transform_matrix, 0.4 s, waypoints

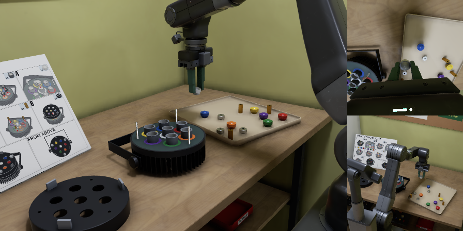R 590 -122 133, 0 0 -100, -4 -100 0, 28. Base. Camera -49 677 414, 64 -69 -34, -74 -67 -4
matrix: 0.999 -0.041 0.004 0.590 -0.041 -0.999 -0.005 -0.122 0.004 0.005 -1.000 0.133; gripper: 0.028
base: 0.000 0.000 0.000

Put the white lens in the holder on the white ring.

matrix: 0.998 -0.069 0.002 0.535 -0.069 -0.998 0.001 0.030 0.002 -0.001 -1.000 0.155; gripper: 0.000
